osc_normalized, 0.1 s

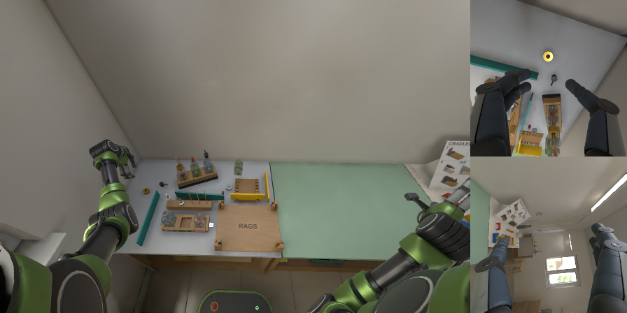R 392 -623 509, 61 -79 4, -2 3 100, 126, tips 0 -75 146, 12 74 147, -12 74 147. L 666 558 212, -1 0 -100, 98 17 -1, 53, tips 0 36 145, 12 -35 147, -12 -35 146. Base. Camera 112 3 969, 66 2 -75, 3 -100 0

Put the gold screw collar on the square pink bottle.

[0.000, -0.001, -0.004, 0.000, 0.000, 0.000, -1.00, 0.000, 0.000, 0.000, 0.000, 0.000, 0.000, 0.000, 0.000, 0.000, 0.001, 0.000, -0.006, 0.000, 0.000, 0.000, 0.15, 0.000, 0.000, 0.000, 0.000, 0.000, 0.000, 0.000, 0.000, 0.000, 0.000, 0.000, 0.000]
